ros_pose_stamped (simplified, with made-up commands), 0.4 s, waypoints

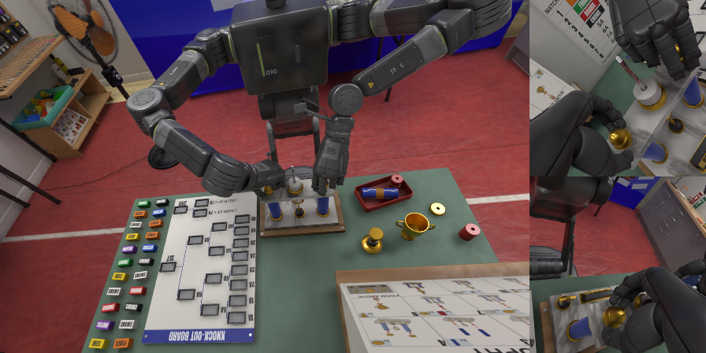R 450 -72 1065, 0 0 -100, -73 69 0, 31, tips 15 24 124, 24 70 125, 6 70 125, -10 40 65, -21 39 59. L 448 78 1065, 0 0 -100, -91 41 0, 30, tips 16 -25 124, 24 -69 125, 6 -70 125, -10 -40 66, -22 -39 59. Base. Camera 831 22 1641, -59 -15 -80, 0 98 -18
right_pose: {position: {x: 0.4497, y: -0.0723, z: 1.0647}, orientation: {x: -0.395, y: 0.919, z: 0.001, w: 0.000}}
right_gripper: {position: 0.0309}
right_thumb: {thumb_x: 0.0155, thumb_y: 0.0239, thumb_z: 0.1243}
right_index: {index_x: 0.0241, index_y: 0.0697, index_z: 0.1254}
right_middle: {middle_x: 0.0060, middle_y: 0.0700, middle_z: 0.1253}
right_ring: {ring_x: -0.0096, ring_y: 0.0401, ring_z: 0.0647}
right_little: {little_x: -0.0211, little_y: 0.0390, little_z: 0.0587}
left_pose: {position: {x: 0.4483, y: 0.0783, z: 1.0645}, orientation: {x: 0.543, y: -0.839, z: 0.000, w: 0.001}}
left_gripper: {position: 0.0297}
left_thumb: {thumb_x: 0.0156, thumb_y: -0.0246, thumb_z: 0.1239}
left_index: {index_x: 0.0238, index_y: -0.0691, index_z: 0.1254}
left_middle: {middle_x: 0.0062, middle_y: -0.0696, middle_z: 0.1253}
left_ring: {ring_x: -0.0099, ring_y: -0.0398, ring_z: 0.0660}
left_little: {little_x: -0.0217, little_y: -0.0393, little_z: 0.0591}
base: {forward: 0.0000, left: 0.0000, turn_left: 0.000}

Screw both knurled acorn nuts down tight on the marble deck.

right_pose: {position: {x: 0.4499, y: -0.0727, z: 1.0636}, orientation: {x: -0.729, y: 0.684, z: -0.001, w: 0.001}}
right_gripper: {position: 0.0307}
right_thumb: {thumb_x: 0.0151, thumb_y: 0.0238, thumb_z: 0.1244}
right_index: {index_x: 0.0241, index_y: 0.0698, index_z: 0.1254}
right_middle: {middle_x: 0.0060, middle_y: 0.0701, middle_z: 0.1252}
right_ring: {ring_x: -0.0097, ring_y: 0.0402, ring_z: 0.0655}
right_little: {little_x: -0.0215, little_y: 0.0388, little_z: 0.0583}
left_pose: {position: {x: 0.4504, y: 0.0775, z: 1.0634}, orientation: {x: 0.839, y: -0.544, z: -0.002, w: 0.002}}
left_gripper: {position: 0.0304}
left_thumb: {thumb_x: 0.0158, thumb_y: -0.0247, thumb_z: 0.1246}
left_index: {index_x: 0.0237, index_y: -0.0699, index_z: 0.1256}
left_middle: {middle_x: 0.0061, middle_y: -0.0695, middle_z: 0.1254}
left_ring: {ring_x: -0.0099, ring_y: -0.0399, ring_z: 0.0662}
left_little: {little_x: -0.0216, little_y: -0.0393, little_z: 0.0591}
